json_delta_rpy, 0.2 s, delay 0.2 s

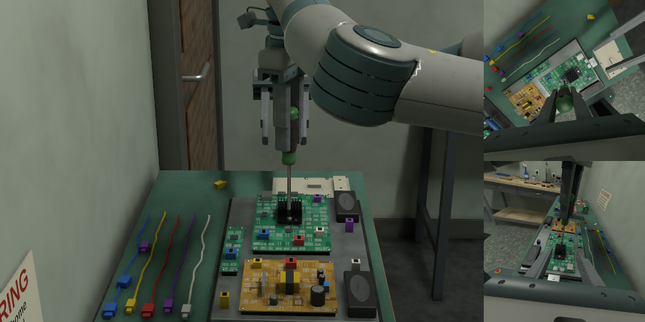R 554 -35 145, -3 88 -47, 100 4 0, 60. L 541 103 192, 0 1 -100, -41 -91 0, 33. Base. Camera 497 1234 629, 10 -92 -39, -99 -10 -2

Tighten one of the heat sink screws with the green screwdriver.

{"left": {"position": {"x": -0.8, "y": 1.2, "z": -0.3}, "rotation": {"roll": 0.1, "pitch": -0.3, "yaw": 25.0}, "grip": 0.18}}
